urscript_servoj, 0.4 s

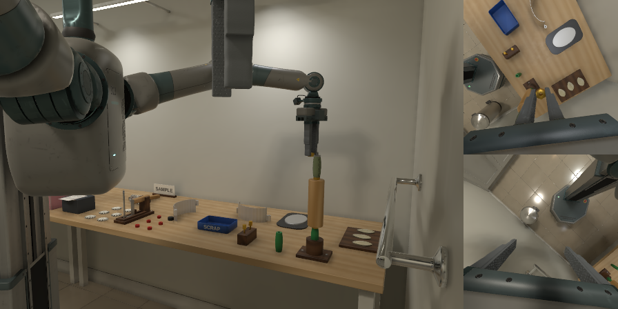R joints 5 111 29 130 -51 100 -132, 327 -407 528, 0 0 -100, 0 100 0, 128. L joints 111 37 -124 59 -65 82 136, 745 421 356, 0 0 -100, 85 52 -1, 23. Torso joints 782. Base. Camera 280 -780 491, 13 98 -11, 99 -14 0
servoj([0.0899, 1.9421, 0.5037, 2.2634, -0.8969, 1.7444, -2.3076]) # right
rq_move(0) # right
servoj([1.9427, 0.6519, -2.1623, 1.0247, -1.1271, 1.4332, 2.3715]) # left
rq_move(208) # left
set_torso([0.782])
set_base([0.000, 0.000, 0.0000])

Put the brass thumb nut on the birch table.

servoj([1.7590, 0.6717, -2.1484, 0.9766, -1.1795, 1.2825, 2.3239]) # left
rq_move(254) # left
